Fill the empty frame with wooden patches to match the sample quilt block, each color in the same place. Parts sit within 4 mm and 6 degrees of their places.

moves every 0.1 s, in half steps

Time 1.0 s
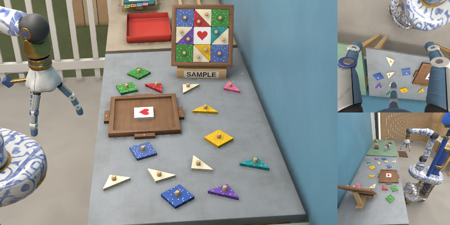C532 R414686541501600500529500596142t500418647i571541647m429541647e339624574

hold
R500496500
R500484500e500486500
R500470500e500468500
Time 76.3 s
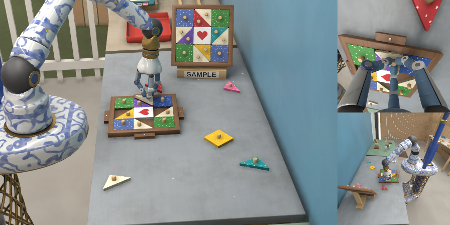C532 R474739658491599489595505468008t500488646i510506646m490506646e421627640

R497508497511500488500t500515492i481490487m519489487
R495510495515500487500t500505497i493496496m507496496
R495510495515500487500t500499500i501500500m499500500
R499504498508500492500t500499500i501500500m499501500
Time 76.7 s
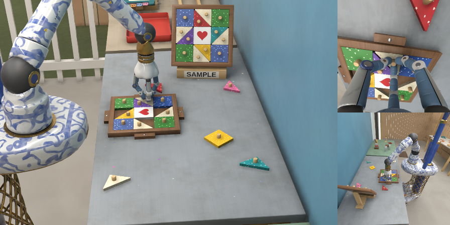C532 R474741657500600500595500468011t500486646i511506646m488507646e419622637

R498500500503500497500t500499500i502501500m499501500
R500502500t500498500i502501500m499501500
Rt500496500i503502500m497502500
Rt500496500i503502500
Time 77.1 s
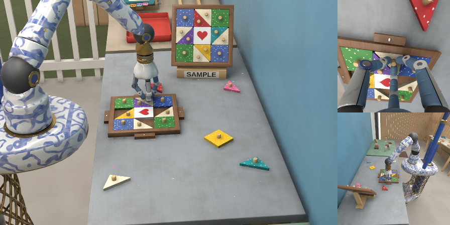C532 R474741658501600500595499468015t500484646i513507646m487508646e419621636

R500498500t500496500i503502500m496502500
R500484500e489496501
R501472504t500499500
R504464517
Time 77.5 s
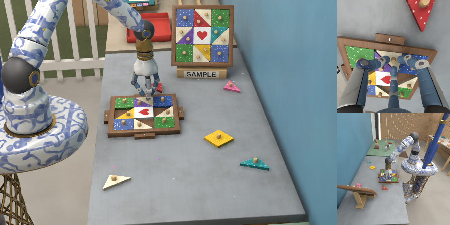C532 R474737658501600500595499468021t500481646i516509646m484510646e417620636

R511466540500502500500
R518480570500504502500t500500501
R524494595500504502500
R528502604500504500500m500500501
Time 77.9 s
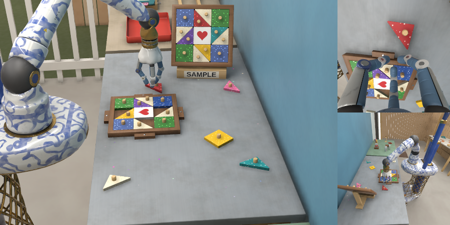C532 R478734675500600500594500465021t500481647i516509646m483510646e417625641

R525504597500504500500
R518510568i501501501
R512516542502502499500
R506514518
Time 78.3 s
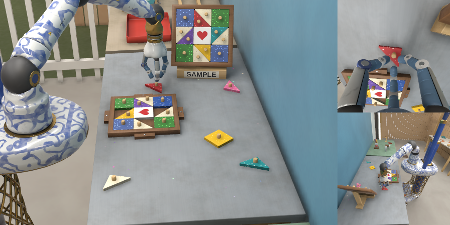C532 R481736688500600499593500463022t500481647i517510647m483510647e421637647

hold
hold
R500500498
hold
R500500500
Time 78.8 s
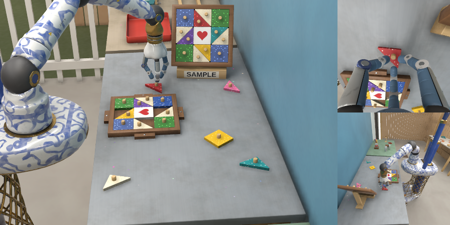C532 R481737688500600500593500464022t500481647i517510647m483510647e421637647

R500504500
R498520500
R498532500t500505500i496498500m504497500
R500532500t500506500i495497500m505497500
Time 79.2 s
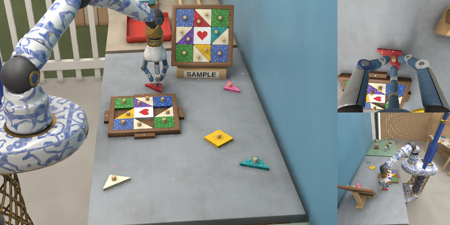C532 R481741688500600500593500464021t500482647i516510647m484510647e421639648

R500522498t500506500i495497500m505497500
R500510498t500506500i495497500m505497500
Rt500504500i495497500m505497500
Rt500507496i492495495m508495495
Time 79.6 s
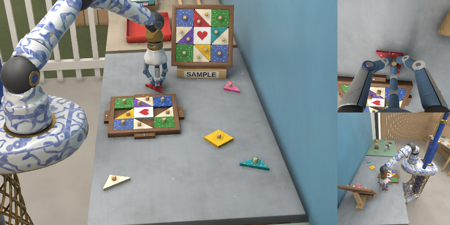C532 R481743688500600500593500464011t500488648i512507648m488507648e422640648

Rt500514491i482490487m518490487
Rt500521486i474485479m526485479
Rt500521487
Rt500520488i475486482
Rm525486482
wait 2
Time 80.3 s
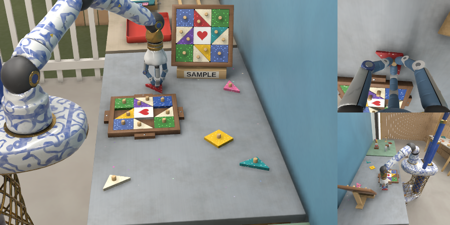C532 R481744688500600500593500464008t500489646i511506646m490506646e422640648

R500486500
R498472500
R500460492500494500500
R500454482498484500500
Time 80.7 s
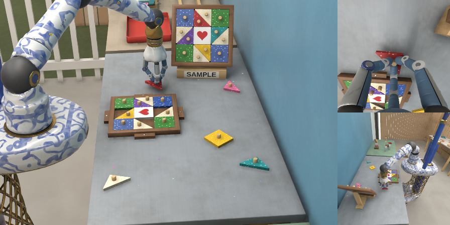C532 R481738688500600500594500465008t500489646i511506646m490506646e421637647

R502458466496468499500e488462481
R501466453497452497500e491460479
R503482439495442497500
R503494431495434497500
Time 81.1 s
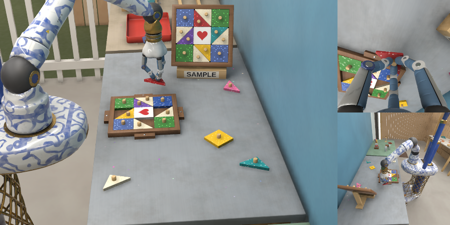C532 R482731678503600498600497497008t500489646i511506646m490506646e419628642

R503498429492430498500
R503500429492432500500
R504500427490432500500
R504498427490430500500
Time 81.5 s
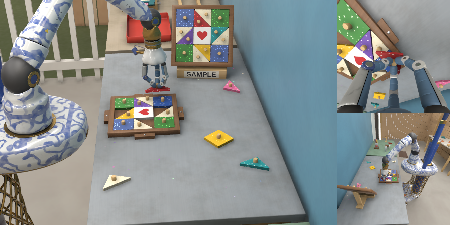C532 R483731662506600494588497547008t500489646i511506646m490506646e421620634

R503498429490430500500
R505500431489432501500
R503506437489440501500
R502512443491448502500
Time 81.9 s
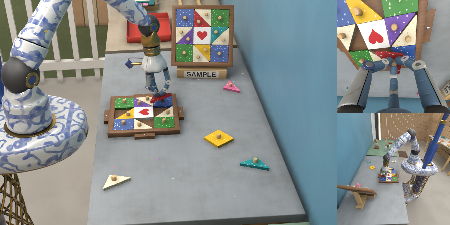C532 R484732647510599491554502584008t500489646i511506646m490506646e423615625

R501518461494462500500
R502522476496476501500
R501518488
R499510496498498500500
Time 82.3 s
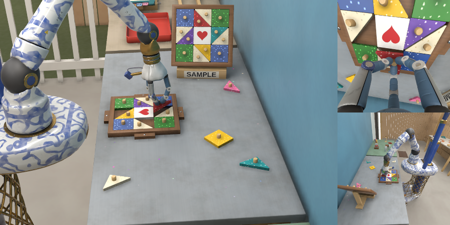C532 R484736641511599490536505593008t500489646i511506646m490506646e426615623

hold
hold
hold
R500500502499500496500
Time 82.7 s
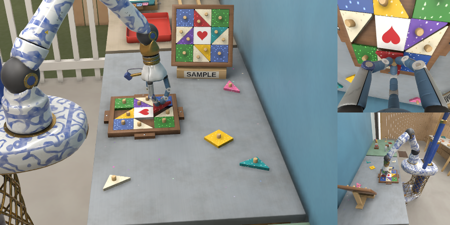C532 R484736641512599489536506593008t500489646i511506646m490506646e426615623

R497500503500498492500
R496502501500498494500
R498506500
R500510498
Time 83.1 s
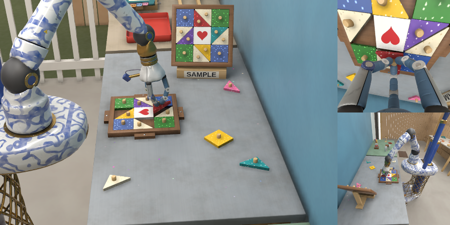C532 R484737641516598489536505593008t500489646i511506646m490506646e424615625

R500510500
R498506501i474487481
R498504501
R500506498507500506500
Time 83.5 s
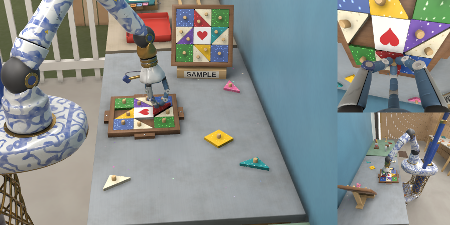C532 R484739641516598489536505593007t500489646i511506646m489506646e425616625

R503508497512500511500t500515492i480490487m519488487
R503510495515500516500t500505497i493496496m507496496
R503510497513500515500t500499500i501500500m500501500
R500506498508500508500t500499500i501500500m499501500
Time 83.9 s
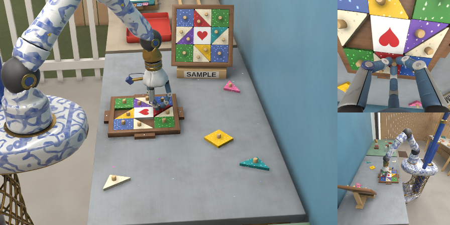C532 R484741641506600498536500593010t500488646i511507646m488507647e432616619

Rt500498500i502501500m499501500
R498500500502500500500t500498500i502501500m499501499
R500500500t500495500i505502500m497502499
Rt500494500i504502500
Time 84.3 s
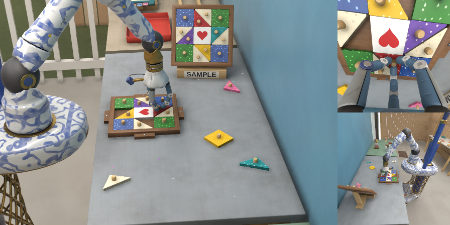C532 R484741641504600500536499593015t500486646i513508646m486508646e433616617

Rt500493500
R500496500i502501501
R500484498t500499501
R503470495i500501501m500500501
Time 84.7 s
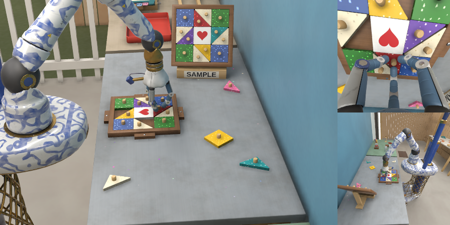C532 R484740641504600500536499593023t500479646i517509647m484509646e432616617

R511464488500502500500t500502500
R525470473499504498500e494490490
R546484454499508498500e510500486
R563494437501512496500e527508476
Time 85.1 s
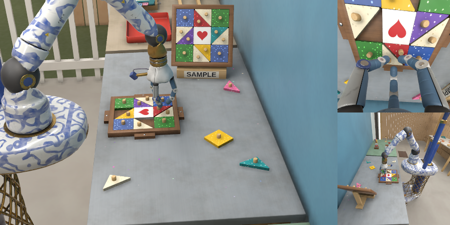C532 R490734635506600499539499592022t500481646i516510647m484510647e432614614

R577500420501514496500
R584500412500514494500
R586500410500514494500
R586500412501516494500
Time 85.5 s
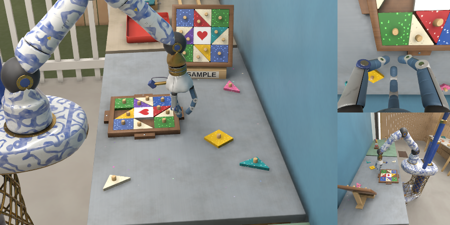C532 R508734616509600499548497588022t500481646i516510647m484509647e441618606

R586500412502516492500
R586500412500516492500
R586500412500514494500
R586500410501514494500
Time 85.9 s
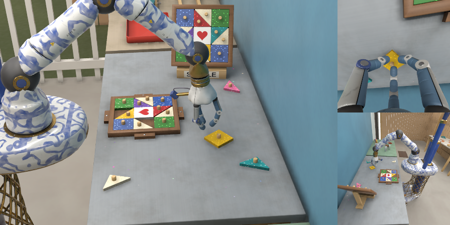C532 R527734597513599498558494581022t500481646i516510647m484509647e451625597

R586500412502516492500
R588500411502516492500
R588500412502514492500
R583500415502514492500
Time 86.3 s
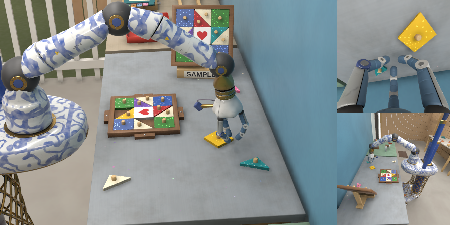C532 R546734578516599498566490574022t500481646i516510647m484509647e461639587

R575500424502514492500
R562504439501510494500
R543512459501508494500
R524516477
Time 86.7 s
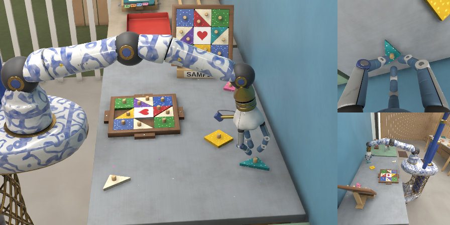C532 R559735564519598498572487568022t500481646i516510647m484509647e467656577

R511510490
R502506499
hold
hold
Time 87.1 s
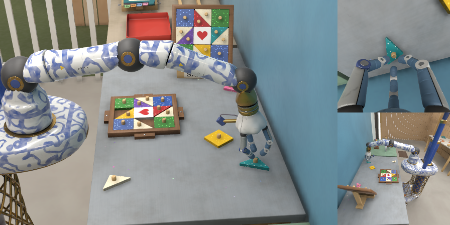C532 R560737563521598498572486568022t500481646i516510647m484509647e468659576

hold
R500516500
R500530502t500502501i497498500m503498500
R500532502t500504501i495497500m505497500
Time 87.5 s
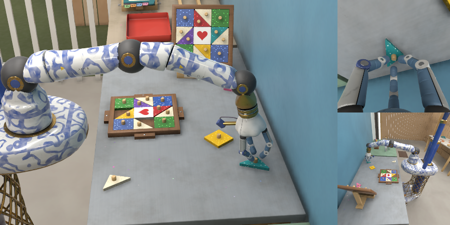C532 R560740563521598498572486568021t500481647i516510647m484509647e468661576

R500524500t500505500i495497500
R500512500t500506499i495497499m505497499
Rt500506500i495496500m505497500
Rt500503500i499499499m501499499
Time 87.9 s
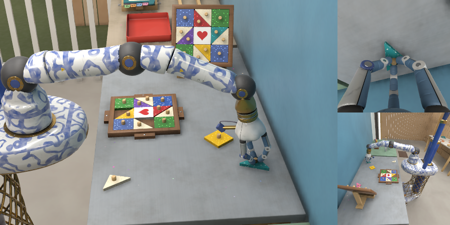C532 R560743563521598498572486568011t500487647i512507648m488507647e469662576

R500504500t500506497i489493494m511494494
Rt500514491i479488485m520488485
Rt500520487i473484479m527484479
Rt500519488m526485481
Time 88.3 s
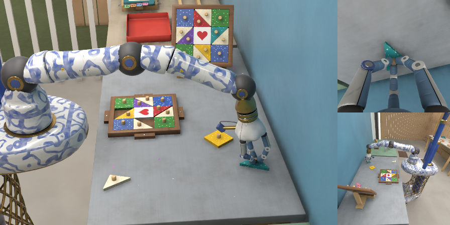C532 R560743563521598498572486568007t500489646i510506646m490506646e469662576

Ri474485481
Rm525486482
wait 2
R500488500
R498474501
R490460508498502501500t500513492i481489487m519490488
